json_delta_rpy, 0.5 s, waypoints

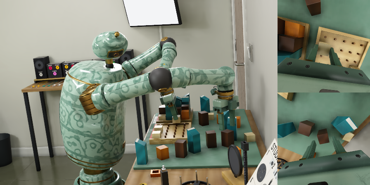R 657 -146 103, 1 0 -100, 69 72 1, 54. L 419 82 83, 25 0 -97, 1 -100 0, 37. Base. Camera 608 -1713 638, -19 95 -23, 98 17 -10

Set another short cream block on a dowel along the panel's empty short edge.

{"right": {"position": {"x": -0.8, "y": -0.6, "z": -25.9}}, "left": {"position": {"x": -1.7, "y": -0.6, "z": -17.3}, "grip": 0.25}, "base": {"forward": 0.0, "left": -0.1, "turn_left": 0.0}}
